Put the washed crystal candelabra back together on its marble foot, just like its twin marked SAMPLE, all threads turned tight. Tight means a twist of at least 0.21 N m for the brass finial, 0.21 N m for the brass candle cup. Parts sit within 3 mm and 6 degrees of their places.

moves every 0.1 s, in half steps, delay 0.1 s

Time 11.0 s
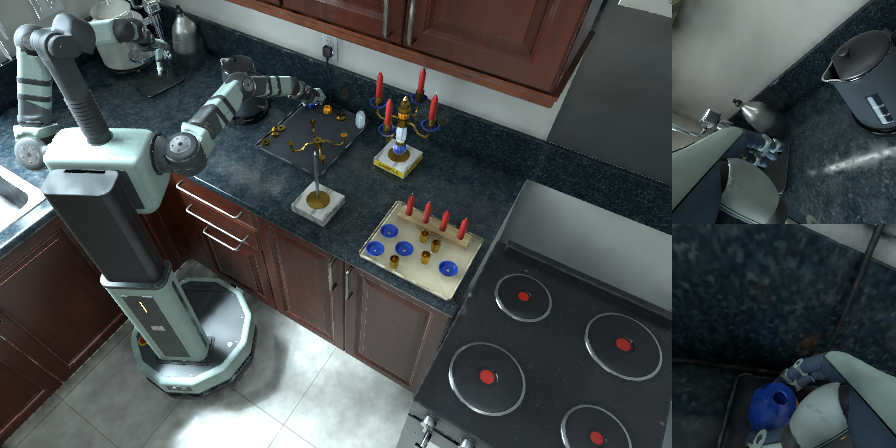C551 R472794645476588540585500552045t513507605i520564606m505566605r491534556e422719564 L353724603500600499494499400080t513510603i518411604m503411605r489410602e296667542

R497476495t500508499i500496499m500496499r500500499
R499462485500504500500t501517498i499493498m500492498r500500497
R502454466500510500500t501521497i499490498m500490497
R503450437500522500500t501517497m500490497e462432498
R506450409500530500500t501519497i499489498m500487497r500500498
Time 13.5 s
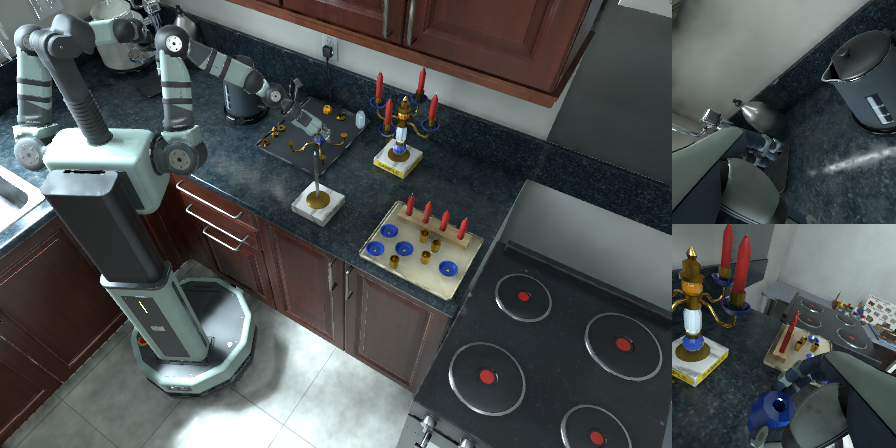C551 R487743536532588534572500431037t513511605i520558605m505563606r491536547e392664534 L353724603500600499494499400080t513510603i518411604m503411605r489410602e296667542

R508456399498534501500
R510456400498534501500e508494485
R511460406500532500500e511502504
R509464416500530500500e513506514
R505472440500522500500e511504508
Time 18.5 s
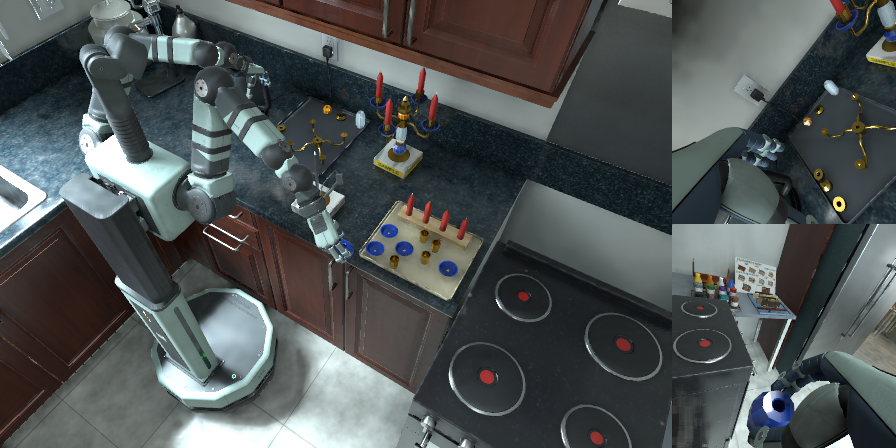C551 R503728417547588507515499401037t513511605i520558605m505563605r491536547e427662485 L437724564500600500445500416080t513510603i518411604m503411605r489410602e357667540

R490496546501462498500e484508520
R488496545500462500500e488510521
R489496548498462499500e493510517
R490498549501462498500e500508514
R491496548501462498500e504508512
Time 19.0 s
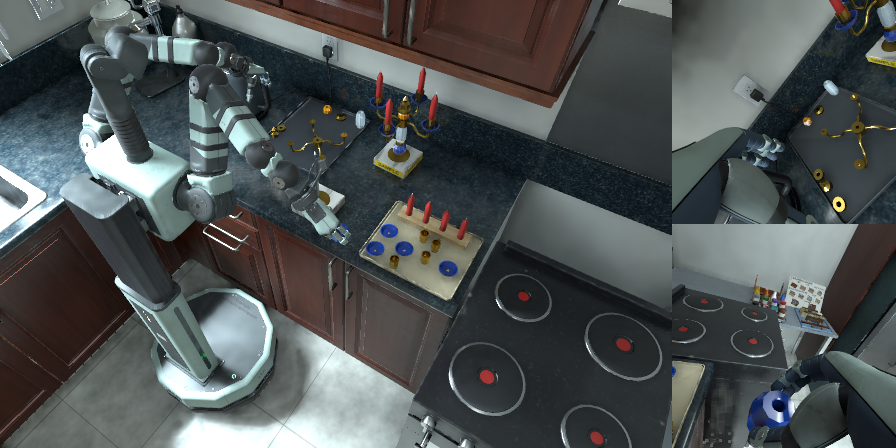C551 R501728430543588522548498412037t514511605i520558605m505563605r491536547e423664490 L437724564500600500445499416080t513510603i518411604m503411605r489410602e357667539

R491496545501462498500e509506508
R490496546501462498500e507502505
R491496548501462498500e506500499
R491496548500462500500e506498495
R491496548500462500500e504494491
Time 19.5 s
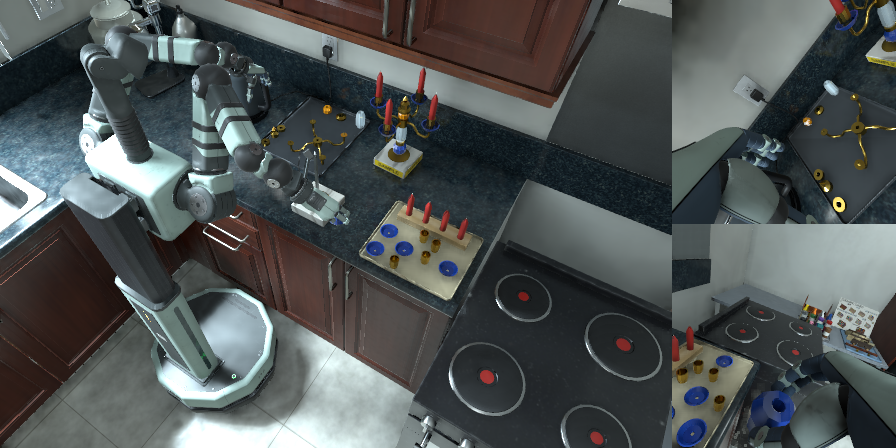C551 R500728444534587536575498434037t514511605i520558605m505563605r491536547e424665492 L437724564500600500445499416080t513510603i518411604m503411605r489410602e357667539

R491496548501462498500e510496492
R491498548501462498500e511498491
R491498548499462497500e506494487
R491496548501462498500
R490496549500460500500
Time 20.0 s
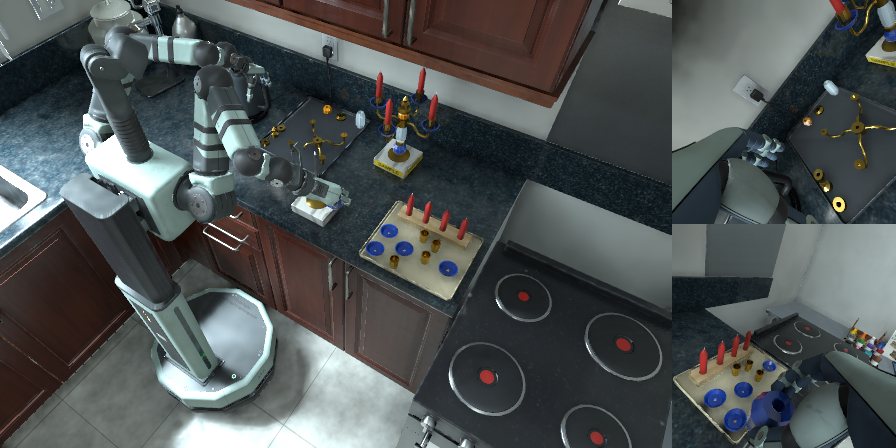C551 R498727457521587544593496464037t514511605i520558605m505563605r491536547e426664489 L437724564500600500445499416080t513510603i518411604m503411605r489410602e357667539

R490496549500460500500
R492496550501462498500t500521496i499493498m500488496
R492496550501462498500
R492496550501462498500
R493496549499462497500
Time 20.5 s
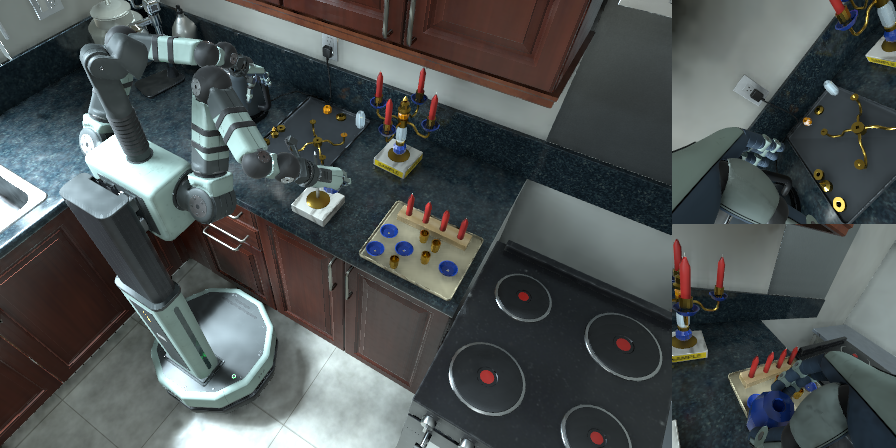C551 R496727471504587549600496499037t513511605i520558605m505563605r491536547e426662484 L437724564500600500445499416080t513510603i518411604m503411605r489410602e357667539

R492496550498462499500e505494479
R490496549500462500500e500488468
R490496549501462498500e507492473
R490496549501462498500e511492474
R492496550500462500500e514494473
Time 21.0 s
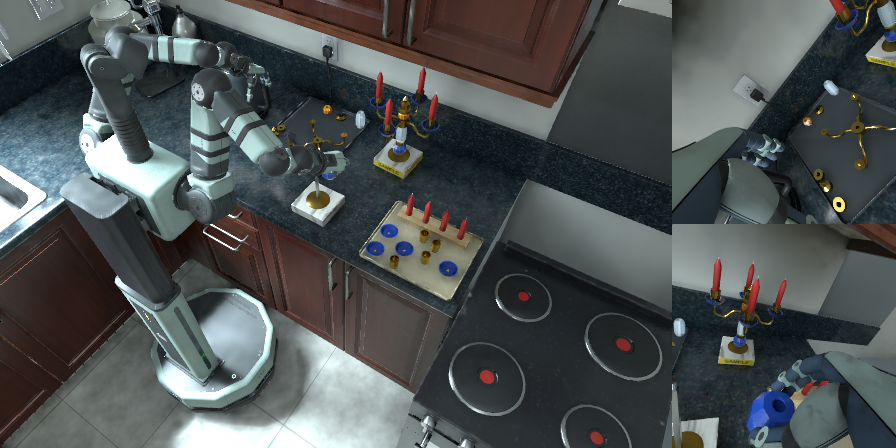C551 R494727484488587547594495533037t513511605i520558605m505563605r491536547e428660477 L437724564500600500445499416080t513510603i518411604m503411605r489410602e357667539

R494496551501464498500e518498481
R492496550501464498500e525500485
R490496549501462498500e523498477
R491496548501464498500e524500480
R492496540501470498500e526506491
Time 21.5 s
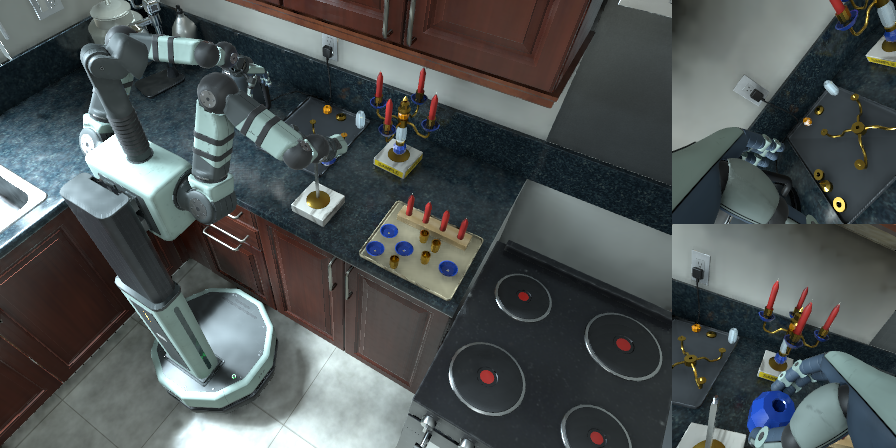C551 R492726498473588540577494564037t513511605i520558605m505563605r491536547e433659471 L437724564500600500445499416080t513510603i518411604m503411605r489410602e357667540

R494496530500478500500e521504495
R495498518498486499500e513502492
R495498507
hold
R496496499
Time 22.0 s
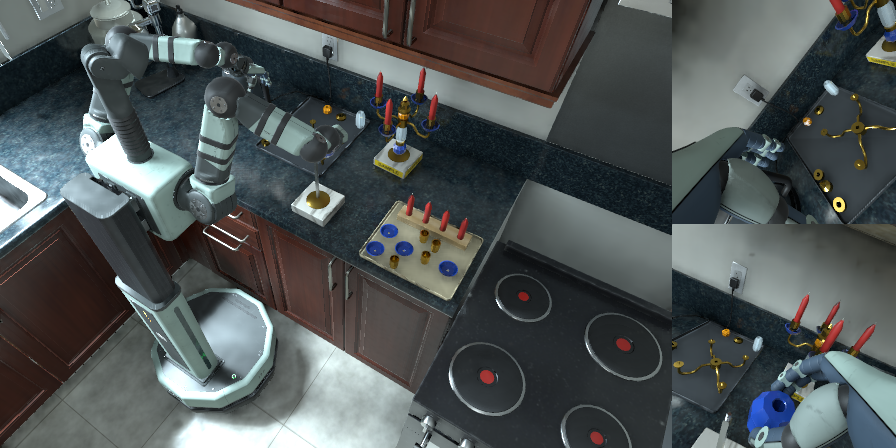C551 R491726505467588534564494576037t513511605i520558605m505563605r491536547e436659469 L437724564500600500445499416080t513510603i518411604m503411605r489410602e357667539

hold
hold
R489500505
R482502509
R471502517
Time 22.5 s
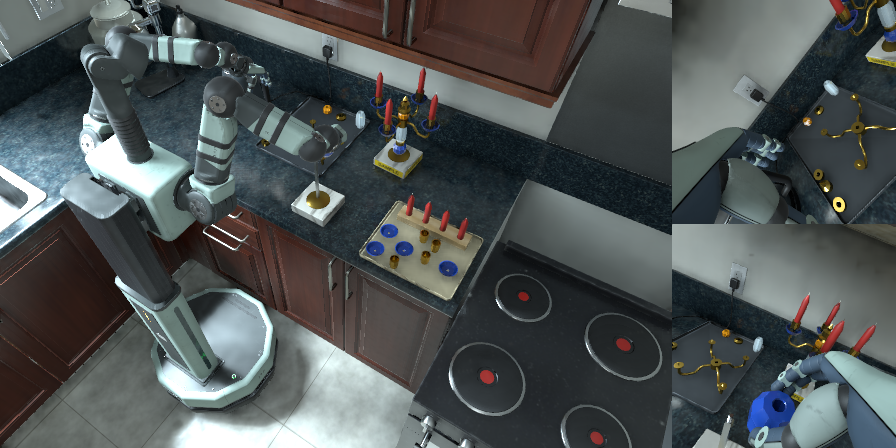C551 R490726506467588535564494576037t513511605i520558605m505563605r491536547e436659470 L437724564500600500445499416080t513510603i518411604m503411605r489410602e357667539

R464502521
R465502519
R473502515t502521496i499493499m499487496
R480500511
R488500506
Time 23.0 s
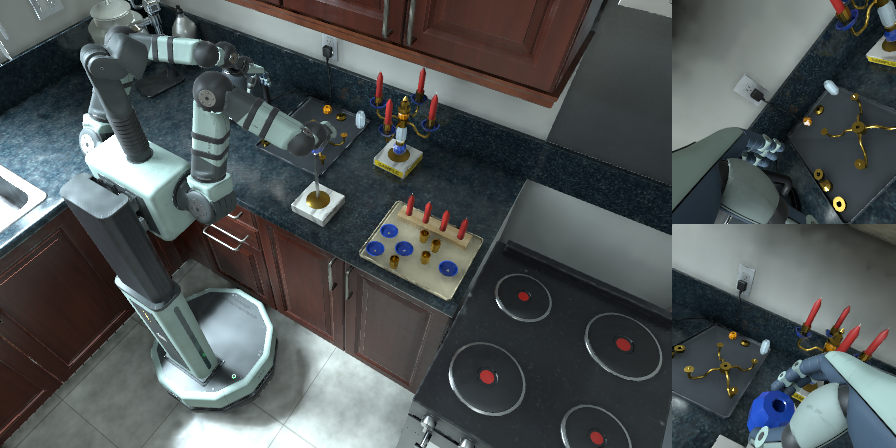C551 R483727511468588534564494576037t513511605i520558605m505563605r491536547e430659474 L437724564500600500445499416080t513510603i518411604m503411605r489410602e357667539

R493504503
R496512499
R496522499
R496532499
R497548498
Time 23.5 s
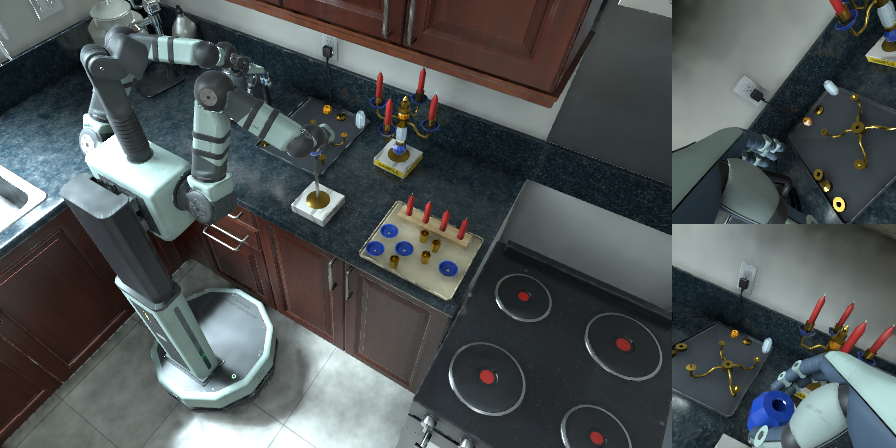C551 R482731511467588535564494576037t514511605i520558605m504563605r491536547e430659475 L437724564500600500445499416080t513510603i518411604m503411605r489410602e357667539

R497564498
R497574498
R497574501e557526523
R496574499e560530522
R496574499e561534518
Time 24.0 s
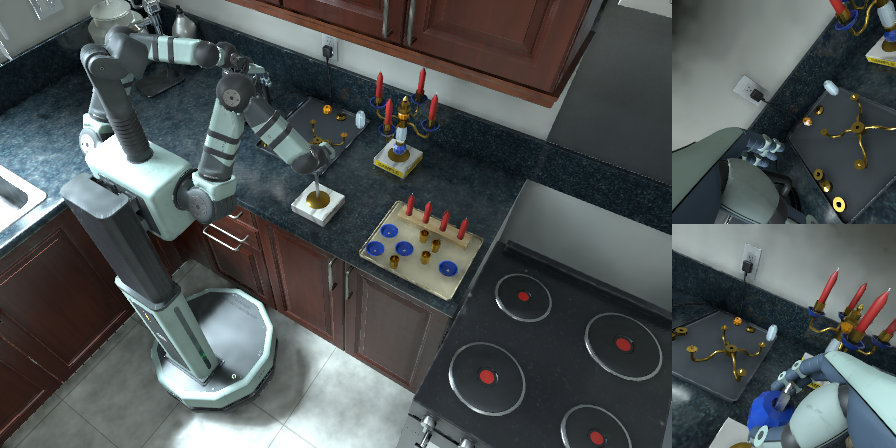C551 R482749511467588535564494576037t514511605i520558605m504563605r491536547e441663479 L437724564500600500445500416080t513510603i518411604m503411605r489410602e357667539

R496574499e561540513
R497574498e563542507
R497574498t500521496e566540490
R497572498e563540483
R496564499
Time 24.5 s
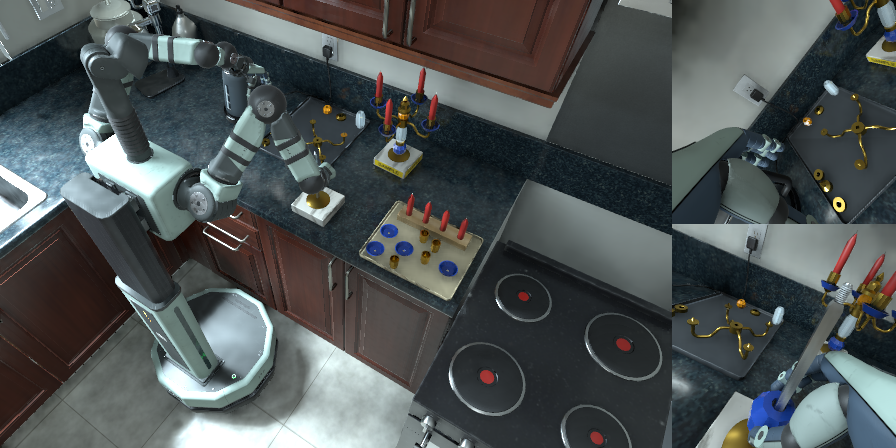C551 R482770511467588535564494576037t513511605i520558605m504563605r491536547e457673480 L437724564500600500445499416080t513510603i518411604m503411605r489410602e357667540

R496554499
R496534499
R498516499
R498504499
hold
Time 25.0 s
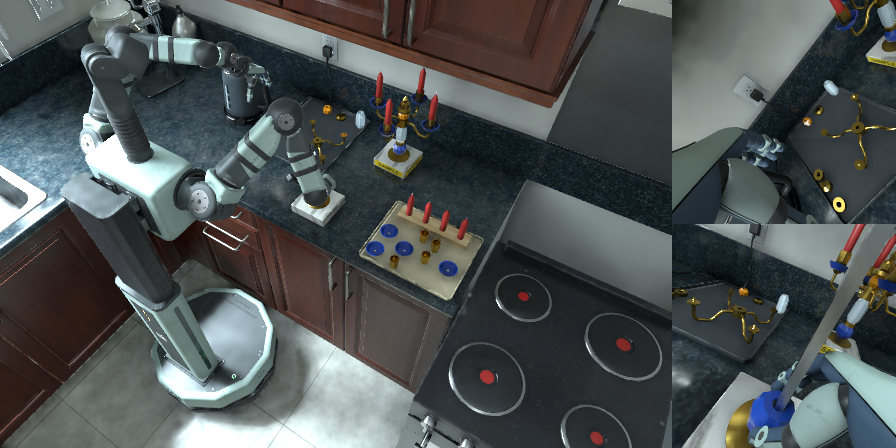C551 R482780511467588535565494576037t513511605i520558605m504563605r491536547e467681479 L437724564500600500445499416080t513510603i518411604m503411605r489410602e357667540

hold
hold
Rt500511499i499496499m500493498 L484500509
Rt500501500i499500500m500500501 L466498518
R496500499t500499500i500501500m500501500 L443498533
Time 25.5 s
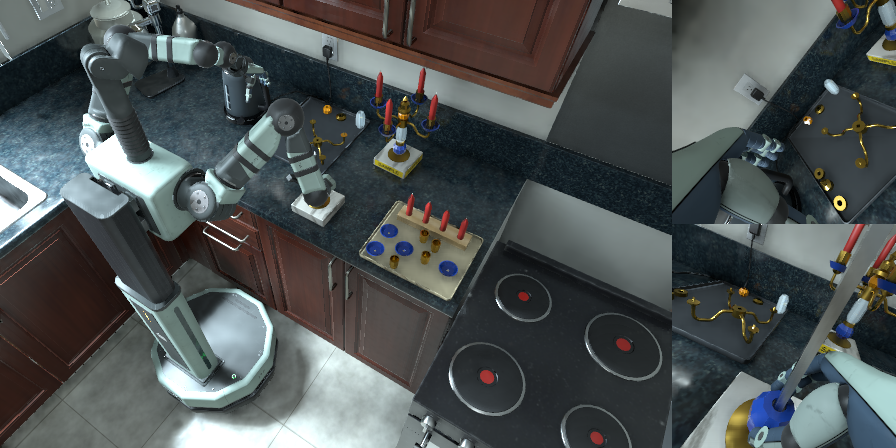C551 R482780511467588535564494576038t513510605i520559605m504563605r491536547e467681479 L435724565500600500445499416080t513510603i518411604m503411605r489410602e356667540

L430498541
Ri500501500m500501500 L441500537
Rt500499500i500501500m500501500 L460498523
R502490494t500496500i500505500m500505500 L480498508
R507478490t500493500i500512500m500509500r500499504
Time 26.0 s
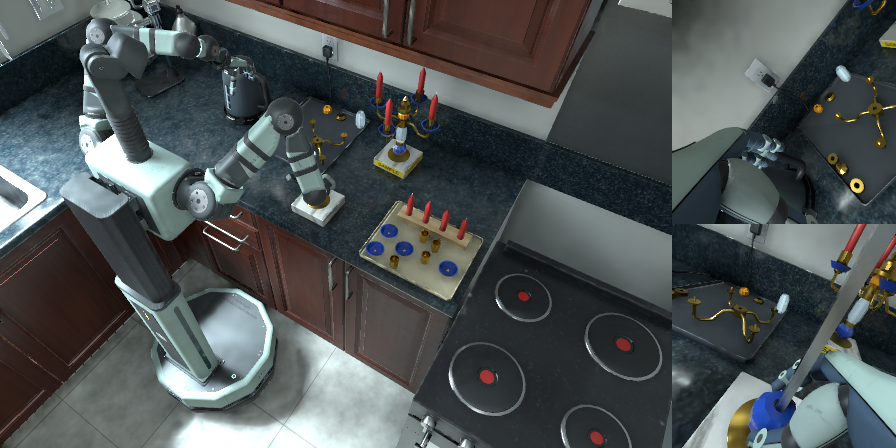C551 R482780511467588535564494576043t513508605i520561606m504566606r491536547e467681479 L423724574500600500445500416080t513510603i518411604m503411605r489410602e343665547

R515458486t500492500i500515500m501510500
R523444484500498500500m501507500r500500505
R542432500500494500500t500498500r500499505
R561426518498490499500t500501500
R571426527498488499500r500499503
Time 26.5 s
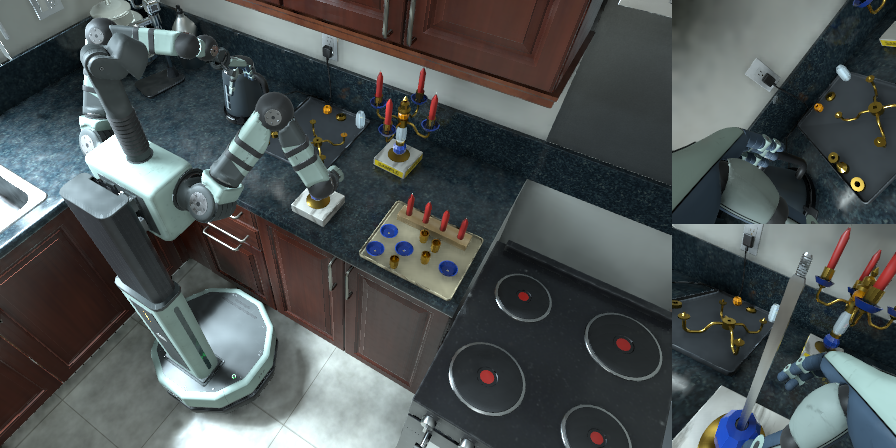C551 R490767510466588534562494578064t513500605i520576606m505576606r491534553e462675476 L422724573500600500445500416080t513510603i518411604m503411605r489410602e342665547

R570426532498486499500
R561436535498486499500
R545446541498488499500
R525462549498488499500
R506478555499488497500
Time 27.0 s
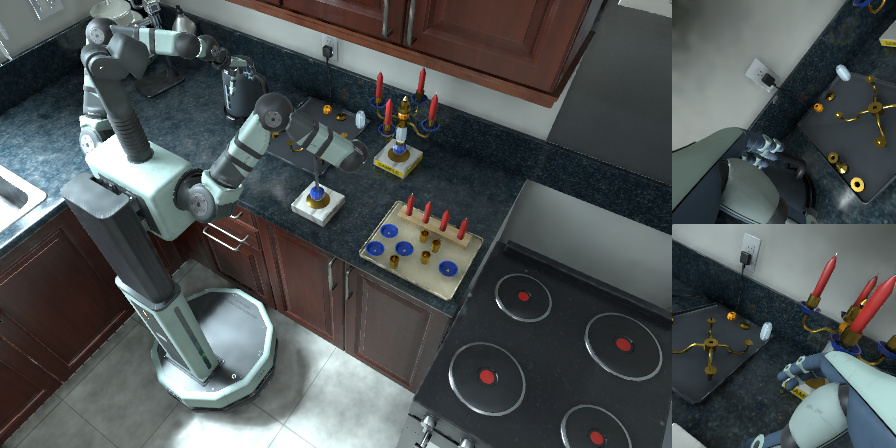C551 R506751519463589527552495585063t513501605i520577606m505577606r491534555e461673474 L423724573500600500445500416080t513510603i518411604m503411605r489410602e342665547

R484496565499486497500 L494500501
R465512571498486499500e493516549
R448526578498488499500
R439534582499488497500
R434536581499488497500
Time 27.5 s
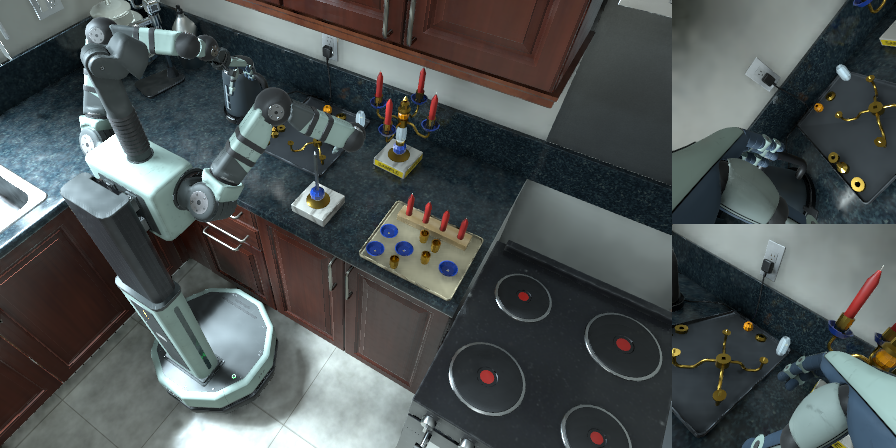C551 R499753537461590521542496591063t513501605i520577606m505577606r491534555e460677483 L422724574500600500445500416080t513510603i518411604m503411605r489410602e342665547

R433538583498486499500 L497498498
R434538581498486499500
R435538584498488499500
R436536582498488499500
R433538583501486498500
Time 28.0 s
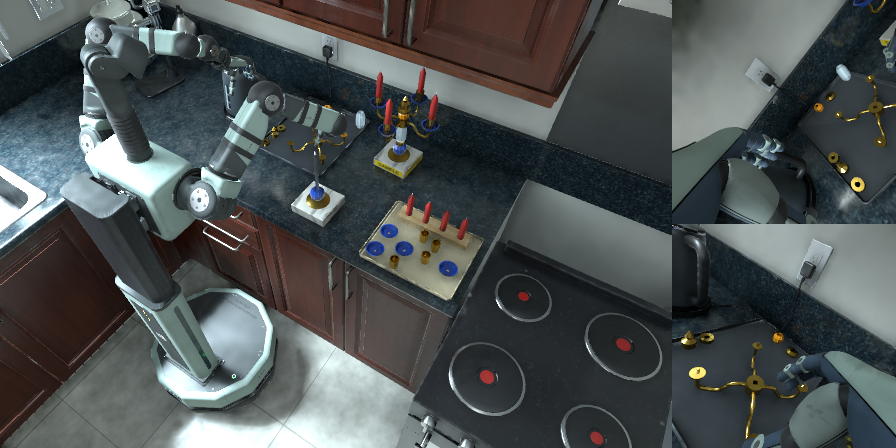C551 R482764559460590515530498595063t513501605i520577606m505577606r491534555e454682498 L422724573500600500445500416080t513510603i518411604m503411605r489410602e342665547

R433538583499486497500
R434538581498488499500
R434538581498488499500e476552549
R436538582499488497500
R436538582499486497500
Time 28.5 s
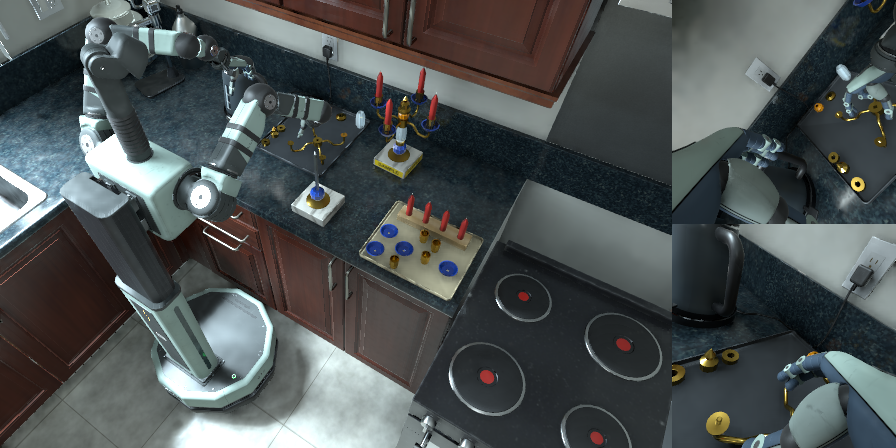C551 R465775581459591508518499598063t513501605i520577606m505577606r491534555e448692510 L422724574500600500445500416080t513510603i518411604m503411605r489410602e342665547

R435536579500488500500
R439534574500488500500
R447530566501490498500
R461522549501492498500
R475512529500496500500
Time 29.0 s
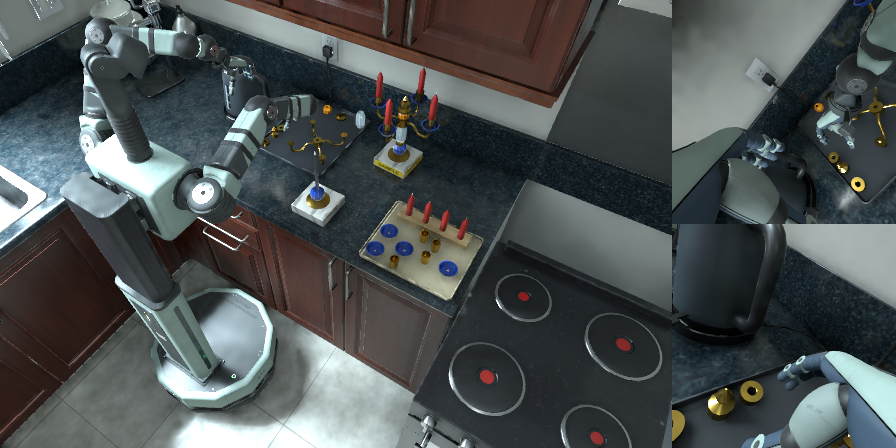C551 R450784601459591503507500600063t513501605i520577606m505577606r491534555e445709519 L422724574500600500445500416080t513510603i518411604m503411605r489410602e342665547

R488506511
hold
hold
hold
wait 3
R499498494 L498498496
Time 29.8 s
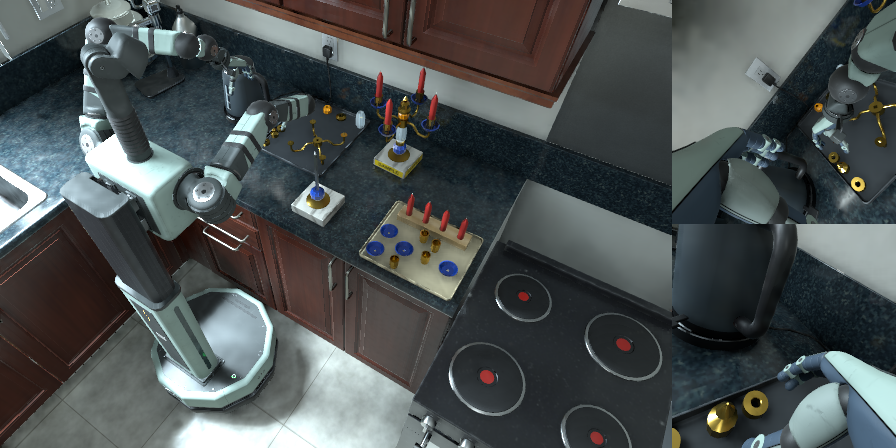C551 R448786604459591502506500600063t513501605i520577606m505577606r491534555e445714520 L422724574500600500445500416080t513510603i518411604m503411605r489410602e342665547

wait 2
R498498496
hold
Ri500501500
Rt499497500i498504500m499489497
Rt500493500i496508500m499471485
